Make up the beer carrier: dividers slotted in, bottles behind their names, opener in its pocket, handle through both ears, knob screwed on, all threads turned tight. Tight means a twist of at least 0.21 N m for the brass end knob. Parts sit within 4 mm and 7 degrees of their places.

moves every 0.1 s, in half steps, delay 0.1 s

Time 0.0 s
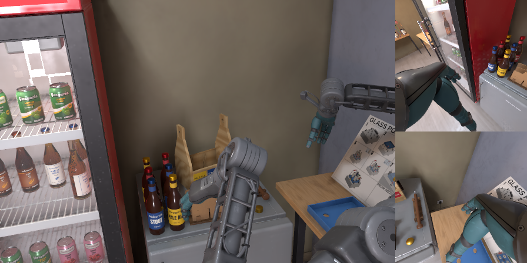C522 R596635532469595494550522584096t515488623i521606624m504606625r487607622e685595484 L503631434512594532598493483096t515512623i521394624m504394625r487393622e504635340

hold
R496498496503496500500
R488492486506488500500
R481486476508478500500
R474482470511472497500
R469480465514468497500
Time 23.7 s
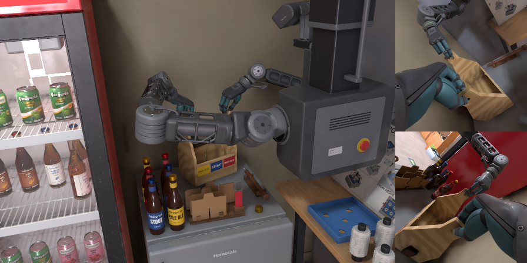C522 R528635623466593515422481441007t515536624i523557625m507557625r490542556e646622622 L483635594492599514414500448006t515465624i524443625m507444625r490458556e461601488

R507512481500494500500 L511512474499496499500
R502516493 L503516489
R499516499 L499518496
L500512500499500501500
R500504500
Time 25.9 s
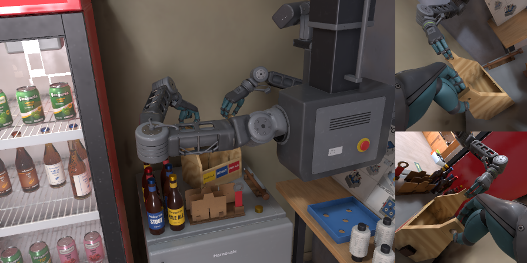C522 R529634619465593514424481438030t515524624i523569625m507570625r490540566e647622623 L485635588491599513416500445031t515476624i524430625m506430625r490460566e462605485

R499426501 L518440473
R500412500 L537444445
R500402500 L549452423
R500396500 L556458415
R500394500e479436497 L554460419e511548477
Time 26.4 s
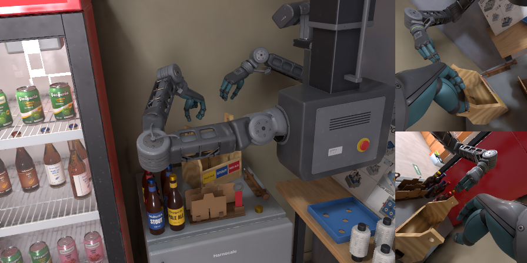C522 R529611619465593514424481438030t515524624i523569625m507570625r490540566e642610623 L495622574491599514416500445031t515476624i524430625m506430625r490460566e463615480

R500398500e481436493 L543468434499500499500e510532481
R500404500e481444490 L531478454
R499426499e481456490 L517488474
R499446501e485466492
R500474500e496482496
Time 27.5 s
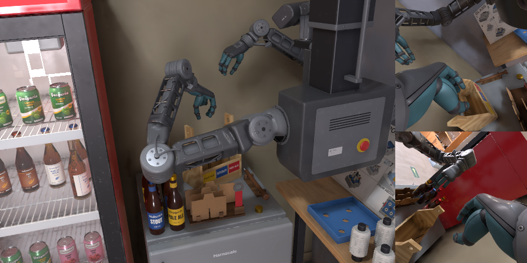C522 R529588619465593514424481438030t515524624i523569625m507570625r490540566e637595621 L501616563491599513417500445031t515476624i524430625m506430625r490460566e465620477

R500474500e501476501 L500474500e500474500
R499464499e501464501 L500464500e500464500
R499454499e500454500 L500454500e500454500
R500448500e499450499 L500446500e499448501
R500446500e499450499 L500446500e497448503
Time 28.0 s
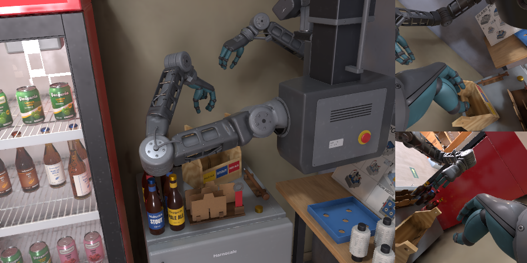C522 R529580619465593514424481438030t515524624i523569625m507570625r490540566e637588621 L502609563491599513417500445031t515476624i524430625m506430625r490460566e465612477

R500448500e499452499 L500448500e499452501
R500452500e500454500 L500454500e500454500
R500456500e501456501 L500456500e500456500
R500452500e500454500 L500454500e500454500
R500452500e500452500 L500452500e500452500
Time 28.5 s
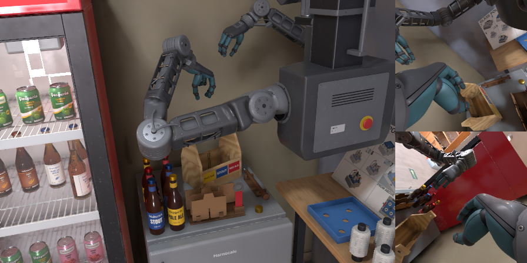C522 R529567619465593514424481438030t515524624i523569625m507570625r490540566e637575620 L501595563491599513417500445031t515476624i524430625m506430625r490460566e465600478

R500452500e500454500 L500452500e500452500
R500456500e501454501 L500454500e500454500
R500452500e500452500 L500452500e500452500
R500452500e500452500 L500454500e500454500
R500452500e500454500 L500454500e500454500
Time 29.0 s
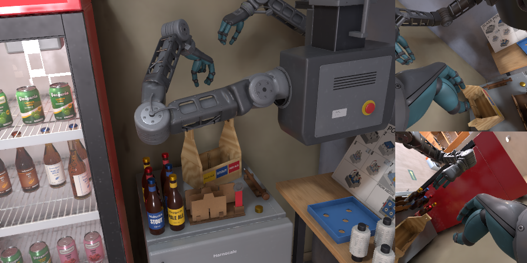C522 R529553619465593514424481438030t515524624i523569625m507570625r490540566e637560620 L501581563491599513417500445031t515476624i524430625m506430625r490460566e465584478

R500456500e500454500 L500454500e500454500
R500456500e500456500 L500456500e500456500
R500458500e501458501 L500460500e501458499
R500456500e501456501 L500456500e501456499
R500458500e503456500 L500456500e501456499
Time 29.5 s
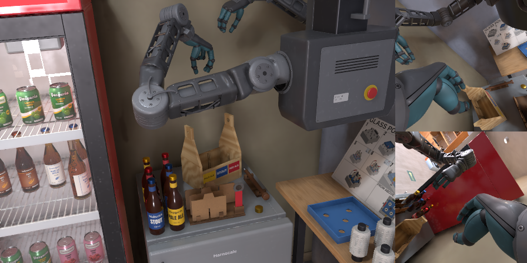C522 R529542619465593514424481438030t515524624i523569625m507570625r490540566e637551620 L501571563491599513417500445031t515476624i524430625m506430625r490460566e465575478

R499464501e504460502 L500464500e503462497
R500476500e504472502 L500476500e502474496
R500488500e503486500 L500488500e501486499
hold
hold
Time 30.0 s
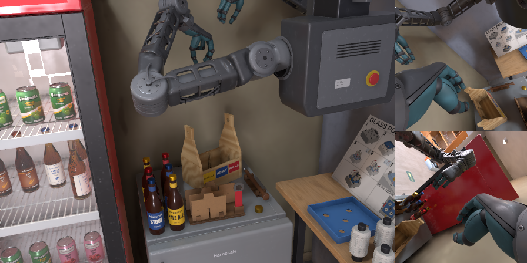C522 R529535619465593514424481438030t515524624i523569625m507570625r490540566e637542621 L501563563491599513417500445031t515476624i524430625m506430625r490460566e465567477

hold
B500500502
B500500510
B500500521
B501500533
B501500544
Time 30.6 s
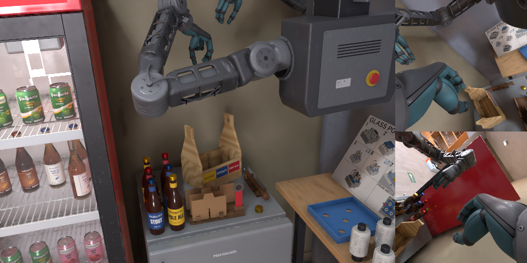C522 R525535616465593513426481435030t515524624i523569625m507570625r490540566e631542622 L500563559491599513419500442031t515476624i524430625m506430625r490460566e467567470

B501500554
B501500562
B502500569
B502499575
B502499579
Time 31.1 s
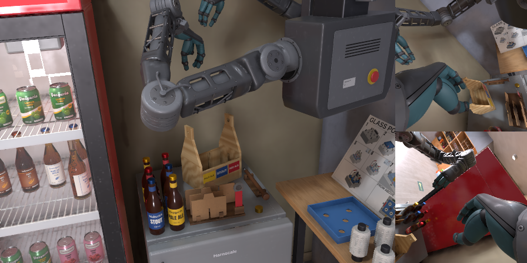C522 R504535598463593505442481421030t515524624i523569625m507570625r490540566e605542627 L492563537488599511433500425031t515476624i524430625m506430625r490460566e481567441

B501500581
B501500582
B501499581
B502499577
B501499573
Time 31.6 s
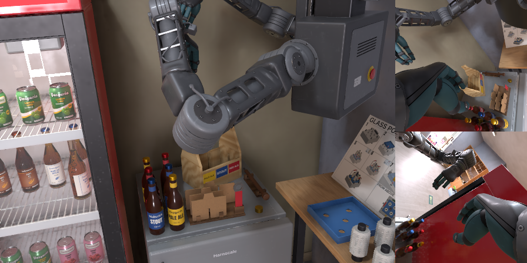C522 R486535569463593495465481408030t515524624i523569625m507570625r490540566e579542625 L490563507486599507455500410031t515476624i524430625m506430625r490460566e502567414

B501499567
B501500559
B501500550
B500499541
B500499530
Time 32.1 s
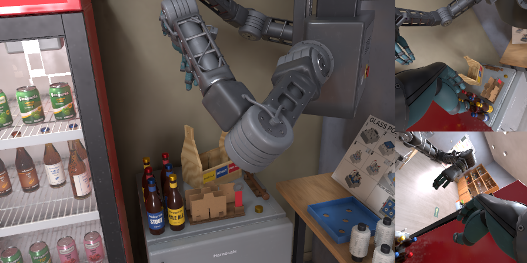C522 R476535540465593486489481402030t515524624i523569625m507570625r490540566e551542615 L495563480485599503479500402031t515476624i524430625m506430625r490460566e531567392

B500500518
hold
hold
hold
hold
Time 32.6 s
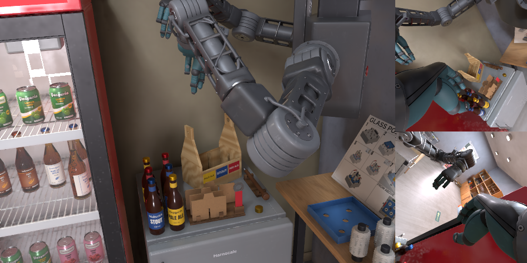C522 R475535534466593484493481402030t515524624i523569625m507570625r490540566e548542614 L497563476484599503483500401031t515476624i524430625m506430625r490460566e535567390

hold
E497502
E479517
E449540
E418565
E401578
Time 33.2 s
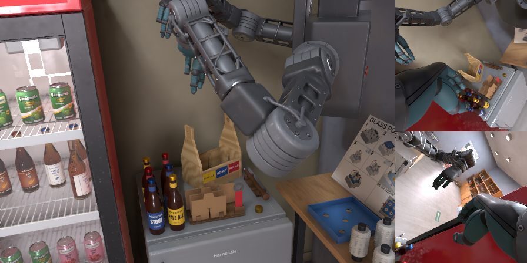C522 R475535534466593484493481402030t515524624i523569625m507570625r490540566e548542614 L497563476485599503483500401031t515476624i524430625m506430625r490460566e535567390

E406574
E432553
hold
hold
hold
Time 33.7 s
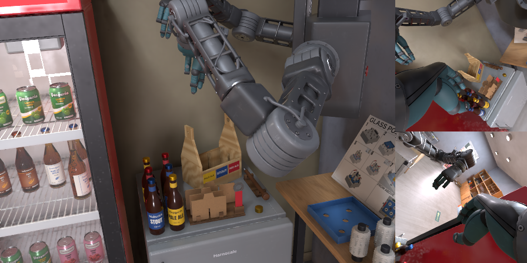C522 R475535534466593484493481402030t515524624i523569625m507570625r490540566e548542614 L497563476485599503483500401031t515476624i524430625m506430625r490460566e535567390

hold
hold
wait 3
L498504501500498500500
L495508502499496498500
L490512502501494497500
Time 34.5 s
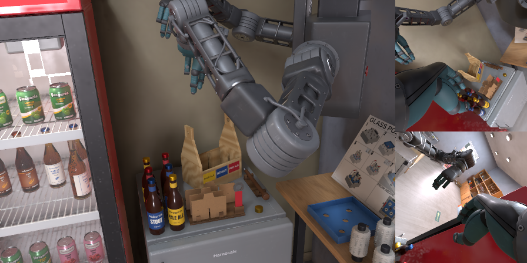C522 R475535534466593484493481402030t515524624i523569625m507570625r490540566e548542614 L496564476485599502484500401031t515476624i524430625m506430625r490460566e535567390

L486516504501492497500e499508503
L483522506500490496500e495516504
L479526507500488496500e493516508
L477530508500486496500e496518506
L476534511500484496500e496518506
